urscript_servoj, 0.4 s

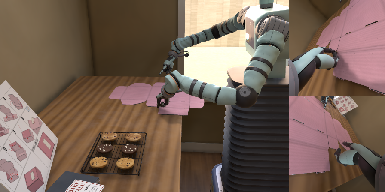R joints 38 63 -44 95 95 -48 -9, 511 -256 832, 4 6 -100, 66 75 7, 0, tips 28 66 79, 22 120 82, 4 33 53. L joints 27 39 -17 93 81 -78 -4, 510 234 807, 0 0 -100, -68 73 0, 0, tips 27 -66 79, 24 -92 102, 4 -34 54. Torso joints 255. Base. Camera 423 1488 1378, 13 -92 -37, -99 -12 -3
servoj([0.6655, 1.1028, -0.7763, 1.6596, 1.6563, -0.8350, -0.1645]) # right
rq_move(255) # right
set_thumb([0.028, 0.066, 0.079]) # right
set_index([0.022, 0.120, 0.082]) # right
set_middle([0.004, 0.033, 0.053]) # right
servoj([0.4645, 0.6785, -0.2996, 1.6233, 1.4070, -1.3563, -0.0663]) # left
rq_move(255) # left
set_thumb([0.027, -0.066, 0.079]) # left
set_index([0.024, -0.092, 0.102]) # left
set_middle([0.004, -0.034, 0.054]) # left
set_torso([0.255])
set_base([0.000, 0.000, 0.0000])

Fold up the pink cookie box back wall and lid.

servoj([0.7022, 0.8373, -0.5964, 1.0772, 2.2006, -1.0709, -0.9853]) # right
set_thumb([0.028, 0.066, 0.080]) # right
set_index([0.022, 0.122, 0.080]) # right
servoj([0.4571, 0.7015, -0.3640, 1.8130, 1.4373, -1.4374, 0.0396]) # left
set_middle([0.004, -0.033, 0.054]) # left
